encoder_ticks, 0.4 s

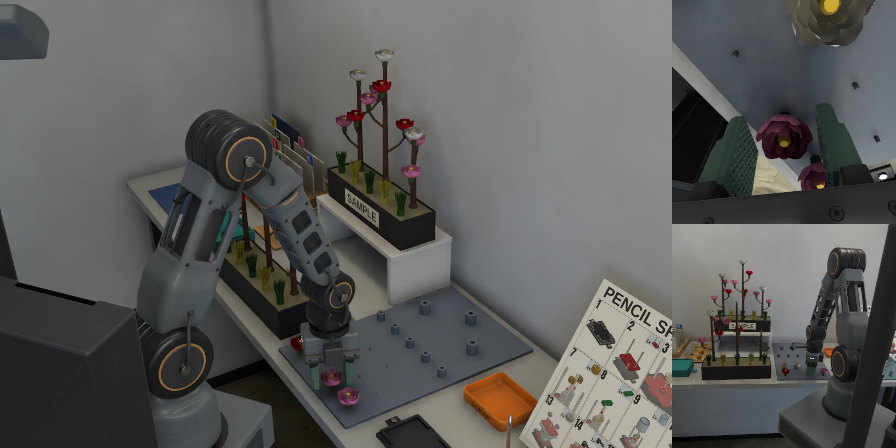R joints 28 20 137 0 23 -61, 328 -143 836, 0 0 -100, 55 -84 0, 48. Torso joints 477. Camera -777 -683 1816, 79 37 -48, 41 -91 -3
2367,2280,3610,2048,2306,1351,48,477

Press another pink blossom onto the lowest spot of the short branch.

2367,2289,3611,2048,2294,1351,26,477
